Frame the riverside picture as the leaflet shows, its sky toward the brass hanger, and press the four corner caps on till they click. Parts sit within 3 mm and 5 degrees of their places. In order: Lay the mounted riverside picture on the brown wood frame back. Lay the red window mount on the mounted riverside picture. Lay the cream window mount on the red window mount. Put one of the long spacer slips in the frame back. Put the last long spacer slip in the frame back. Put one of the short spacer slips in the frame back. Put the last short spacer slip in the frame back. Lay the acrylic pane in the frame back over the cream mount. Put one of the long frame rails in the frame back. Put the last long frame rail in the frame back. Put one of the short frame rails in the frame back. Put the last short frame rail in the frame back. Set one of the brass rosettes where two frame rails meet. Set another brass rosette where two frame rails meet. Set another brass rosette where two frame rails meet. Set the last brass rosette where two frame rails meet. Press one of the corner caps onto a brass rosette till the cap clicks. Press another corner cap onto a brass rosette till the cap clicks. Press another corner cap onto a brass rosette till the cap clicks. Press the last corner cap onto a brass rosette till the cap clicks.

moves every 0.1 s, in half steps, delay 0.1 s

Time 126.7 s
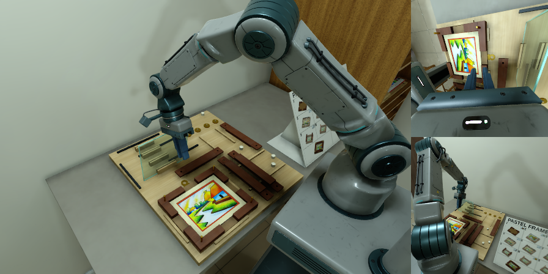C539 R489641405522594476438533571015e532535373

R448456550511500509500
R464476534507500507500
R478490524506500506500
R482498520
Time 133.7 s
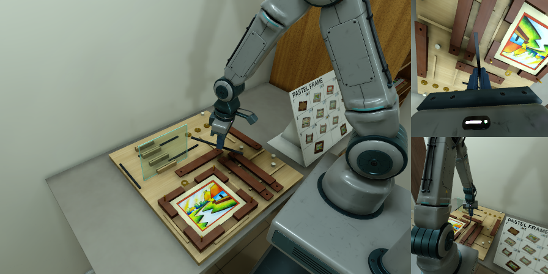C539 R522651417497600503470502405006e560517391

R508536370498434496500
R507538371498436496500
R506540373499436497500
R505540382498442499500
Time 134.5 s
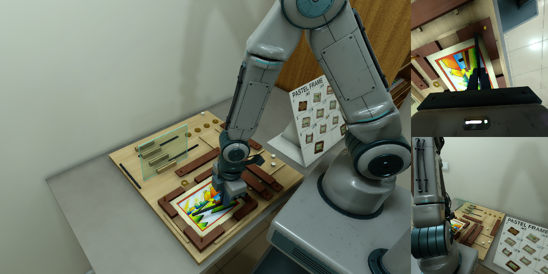C539 R525666373499600501546501411006e546521373

R499522490500494500500
R500516496
hold
hold
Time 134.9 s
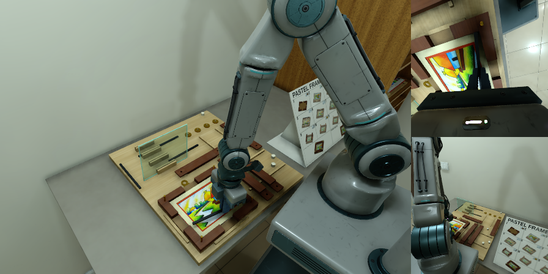C539 R525669371499600501549501413006e542524370

hold
hold
R499506497498498499500
R496514495498498496500
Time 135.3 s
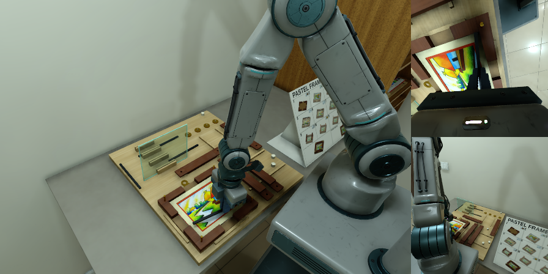C539 R525669371499600500549501413006e542524370

R498518496
R499516497498498499500
R504510498500494500500
R505504496500490500500
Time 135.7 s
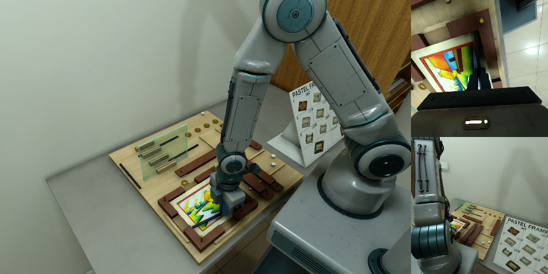C539 R525673370501600499551499414006e539527371

R507502490500486500500
R509500489500484500500
R511500490500482500500
R509500489500484500500
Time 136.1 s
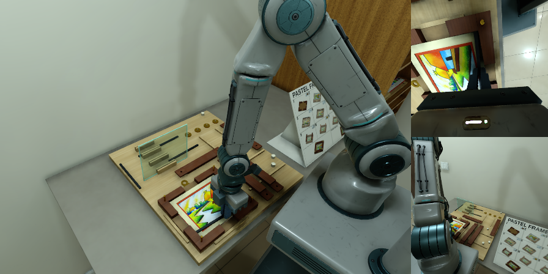C539 R526673369501600499560499420006e539527370

R508502491500488500500
R507502493500490500500
hold
hold
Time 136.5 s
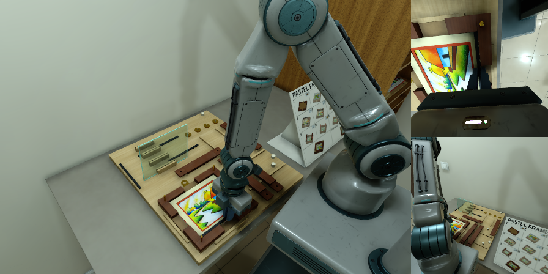C539 R528673367501600499566499425006e539527369

hold
R500502500500500500514
hold
hold
hold
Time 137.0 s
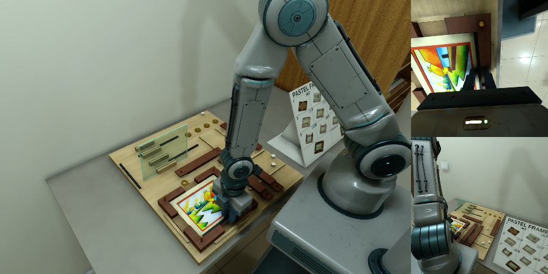C539 R528673367501600499566499425020e539527368

R500490500
R499476502
R498470506
R499474513
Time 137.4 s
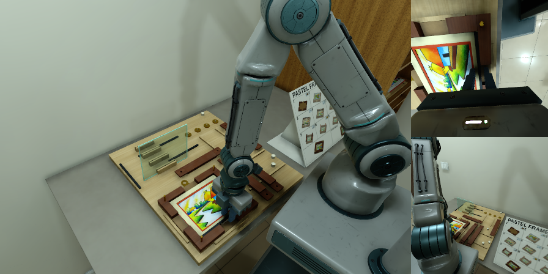C539 R527670367501600499566499425020e542524369

R493476529
R483472551
R475470579
R466470607
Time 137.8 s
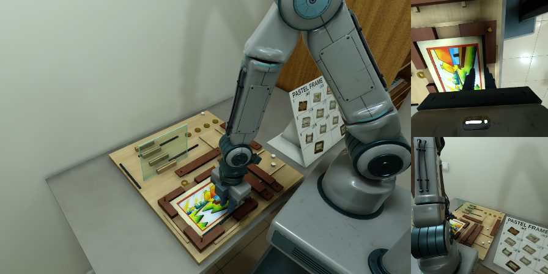C539 R526666373501600499566499425020e546522375

R463474624500498500500
R461476630
R460478631
R458476630e521516566
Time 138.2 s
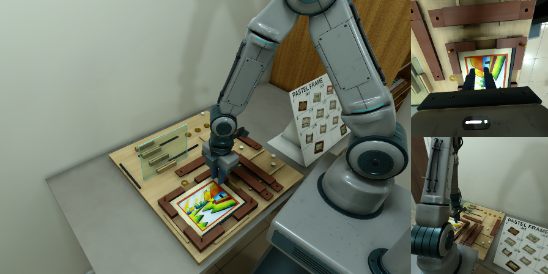C539 R519660396501600499566499425020e553521392

R460478629
R461482627
R464486615502498501500
R470492590
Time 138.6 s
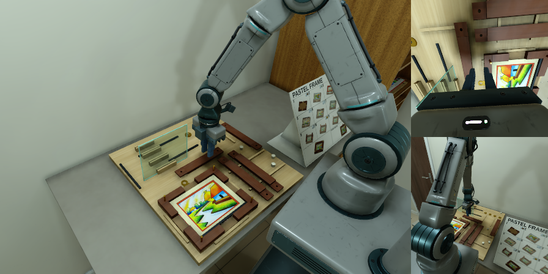C539 R510656422501600499566499425020e557525406

R477496561
R483498541
R474500540
R455500552
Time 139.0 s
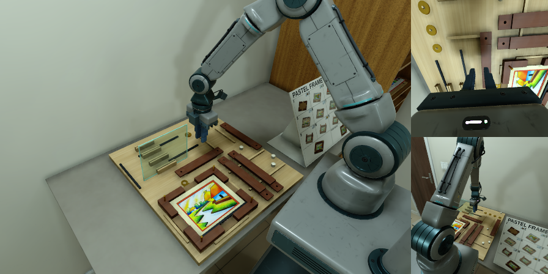C539 R505655437501600500567499426020e557531414

R443502551
R446502536
R452500519
R456500512500498500500
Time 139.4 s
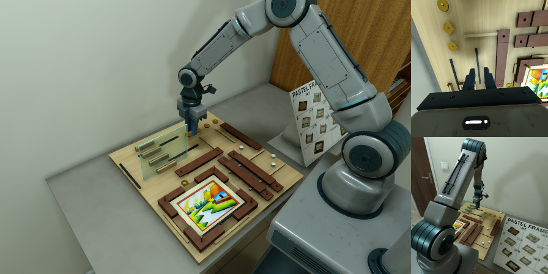C539 R495655445501600499567499426020e553537417

R444514513
R419532519
R402552520
R400566521
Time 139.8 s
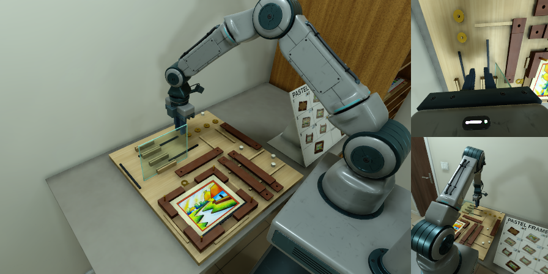C539 R483658448501600499568499426020e546546419

R424566518502500501500
R457554511
R483534504
R496514502
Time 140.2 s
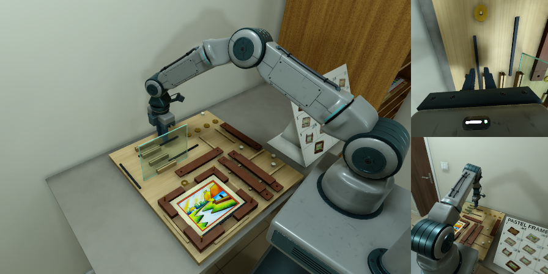C539 R468670452502600499568498427020e534564420

hold
R500500500
hold
hold
R498510499
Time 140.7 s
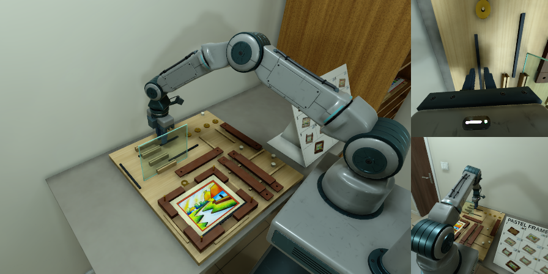C539 R467672452501600500568499426020e534566421

R497520498
R497528498
R497524501
R500514500
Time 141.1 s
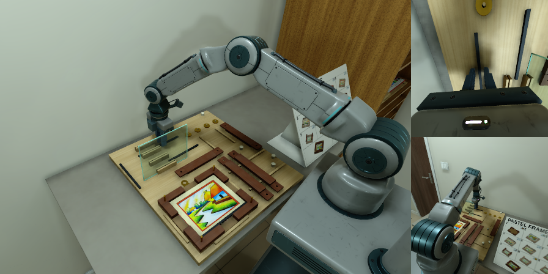C539 R467677452501600500568499426020e533569421

R500506500
hold
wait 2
R500498500500500500480
hold
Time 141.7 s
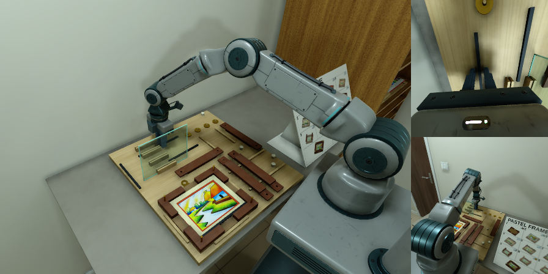C539 R467677452501600500568499426020e532570421

hold
hold
R501492498
R502476497
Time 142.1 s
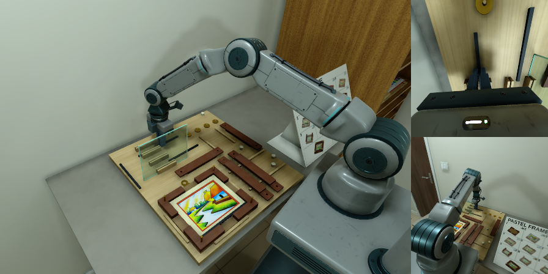C539 R467677452501600500568499426006e532570421

R509450487
R520422470500498500500
R530396453500496500500
R536384445500494500500
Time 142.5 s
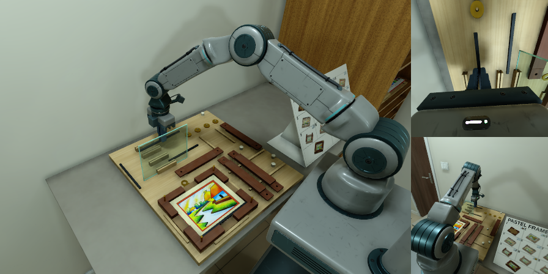C539 R469666448501600500568500427006e535561419

R540382442500494500500
R539384444
R535398449498496499500
R527422458
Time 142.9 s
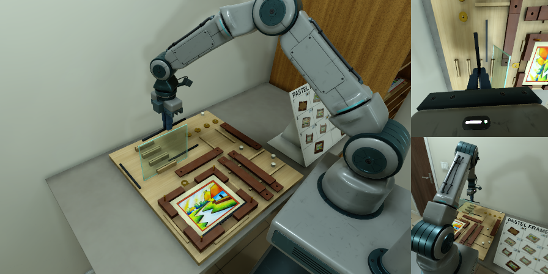C539 R477640435500600501571501430006e548535409

R522452466498498499500
R516478475500498500500
R514492478
R512498482500498500500
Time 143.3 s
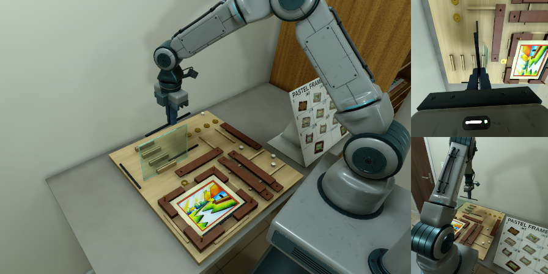C539 R481633429500600501572500431006e552528405

R513500480
R515502481498498499500
R513500480
R512500482500498500500
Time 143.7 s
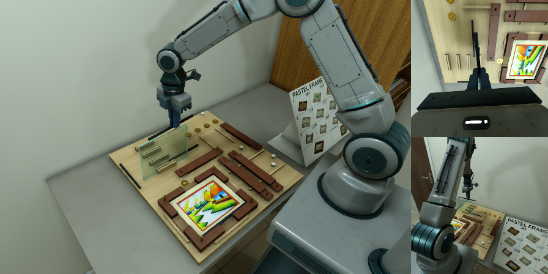C539 R484634426500600500573500432006e553527404

R513500480
R513500480500498500500
R514506478500498500500
R518518471
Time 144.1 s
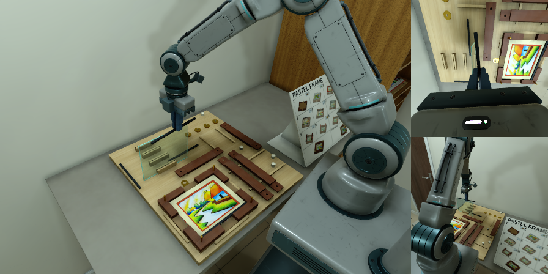C539 R486634422500600500574500432006e555525402

R527540458500496500500
R538564441500494500500
R548582426500494500500
R552590419500494500500
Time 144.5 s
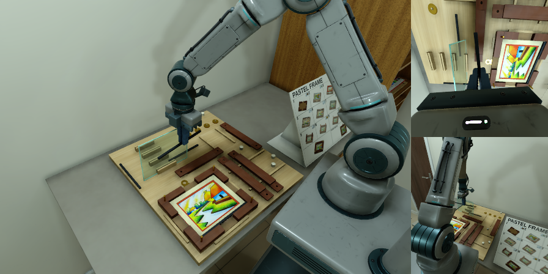C539 R492643412500600500576500435006e555523400

R552592419500494500500
R548590426500494500500
R538574441500496500500
R525552461
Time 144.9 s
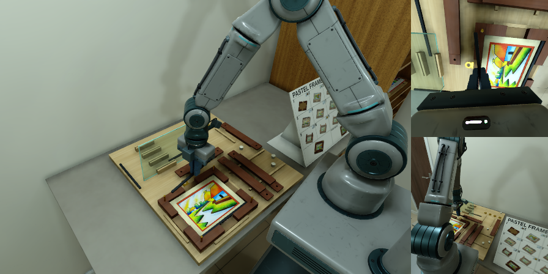C539 R502661397500600500578500438006e548526395

R513534480500498500500
R507528493
R502522497
hold
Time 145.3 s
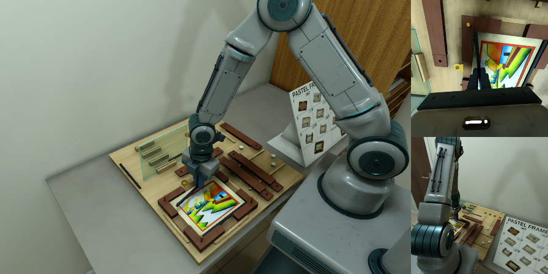C539 R505669393500600500579500439006e542530393

hold
hold
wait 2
R500506500
R500514500499500497500
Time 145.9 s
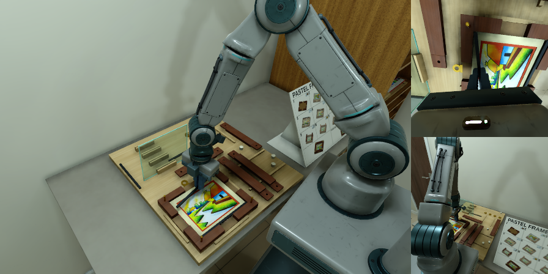C539 R505669393500600500579500439006e541531392

R500518500
R499516502
R498510503500504500500
R497506505500510500500
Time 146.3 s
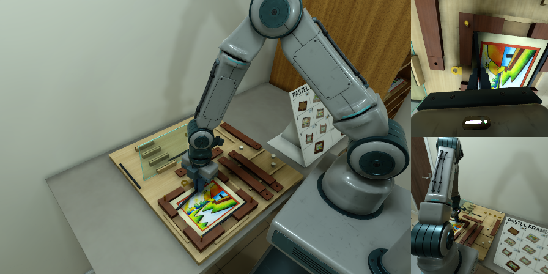C539 R505673393501600500579499439006e539533393

R495502508500514500500
R492500512500518500500
R490500512500518500500
R491500511500516500500
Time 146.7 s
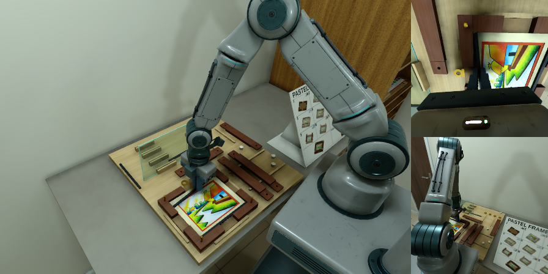C539 R503673395501600500571499429006e538534394

R492502509502512501500
R495502508502510501500
hold
hold
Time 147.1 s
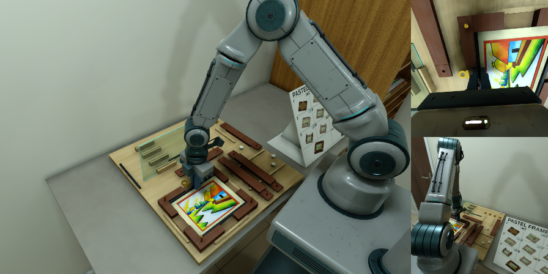C539 R502673396501600500566499425006e538535394

hold
R500500500500500500500
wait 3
R500500500500500500514
hold
hold
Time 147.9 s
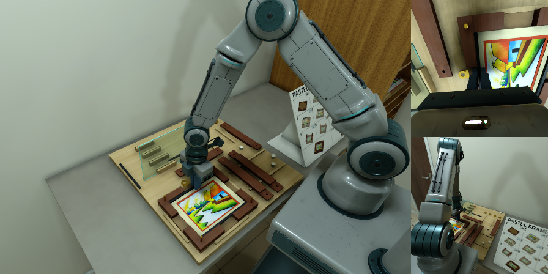C539 R502673396501600500566499425019e538535394

hold
R500494500
R500482504
R501462517
R501442543
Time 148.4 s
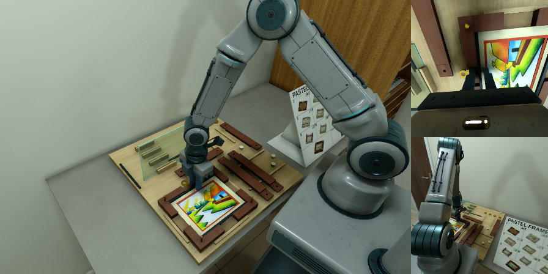C539 R502672396501600500566499425020e539534394

R502428570498500499500
R502418589497498498500
R503414598497498498500
R502414599497498498500
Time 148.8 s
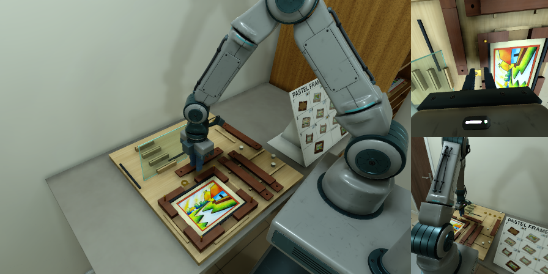C539 R502656411502600499566498425020e553526402

R502420592
R501434579498500496500
R501454560
R501478543
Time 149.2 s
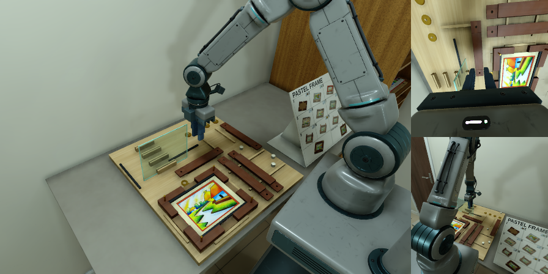C539 R503641428504600497566495425020e561523407

R501500532500498500500
R500524533
R499536538
R500534533498500499500
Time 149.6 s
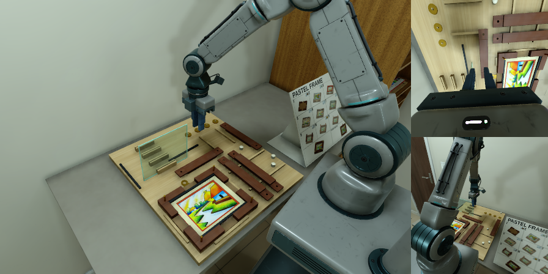C539 R503641435504600497567495426020e561525410

R500528526
R498532529
R497540534
R495536530
